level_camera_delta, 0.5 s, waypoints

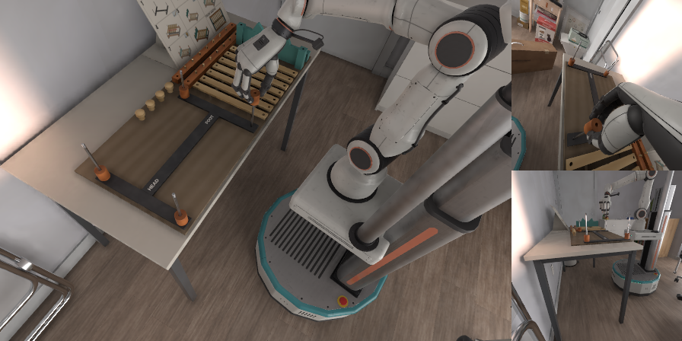R 50 660 707, 0 100 -1, -88 0 -48, 23, tips 21 44 176, 33 88 178, 9 88 178, -14 61 79, -31 59 72. Base. Camera 1617, 7 84 54, 100 -8 0

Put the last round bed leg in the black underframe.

R501509502500501500486t502533488i497483494m499484493r500500500l501500500 B500499500
